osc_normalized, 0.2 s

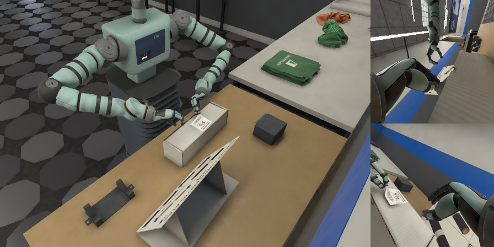R 464 -186 994, 34 47 -82, 73 42 54, 26, tips 13 20 105, 18 59 105, 3 59 105. L 435 -29 934, 70 -57 -43, 7 66 -75, 0, tips 10 -34 104, 18 -38 104, 3 -39 105. Base. Camera 1009 -699 1705, -51 52 -69, 72 69 -1

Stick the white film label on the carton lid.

[0.000, 0.000, 0.000, 0.000, 0.000, 0.000, 0.35, 0.000, 0.000, 0.000, 0.000, 0.000, 0.000, 0.000, 0.000, 0.000, 0.000, 0.000, 0.000, 0.000, 0.000, 0.000, 1.00, 0.000, 0.000, 0.000, 0.000, 0.000, 0.000, 0.000, 0.000, 0.000, 0.000, 0.000, 0.000]
